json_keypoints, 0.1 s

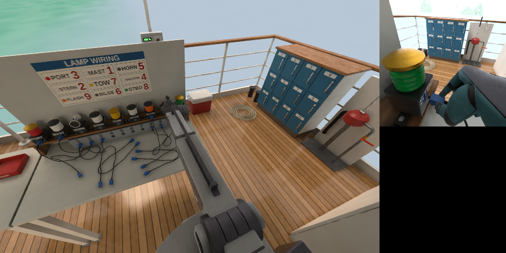R 814 -184 153, 56 -10 -82, -16 -99 1, 0, tips 14 38 121, 16 62 122, 7 32 70, -8 29 64, -17 31 56. Base. Camera 26 135 836, 64 -31 -71, -44 -90 0
{"arm": {"points": [747.3, -172.0, 251.8, 815.7, -173.7, 152.7, 812.5, -193.4, 152.9], "thumb": [14.4, 38.0, 120.6], "index": [15.7, 62.1, 122.2], "middle": [6.9, 32.1, 69.9], "ring": [-7.7, 29.0, 64.3], "little": [-16.8, 30.9, 56.3]}, "base": [0.0, 0.0, 0.000]}

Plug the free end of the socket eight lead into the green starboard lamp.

{"arm": {"points": [749.2, -171.8, 251.6, 817.8, -173.3, 152.6, 814.6, -193.0, 152.8], "thumb": [19.5, 68.8, 102.7], "index": [23.1, 25.0, 104.2], "middle": [6.8, 32.0, 70.4], "ring": [-8.0, 28.8, 63.4], "little": [-16.6, 31.0, 57.4]}, "base": [0.1, -0.1, 0.000]}
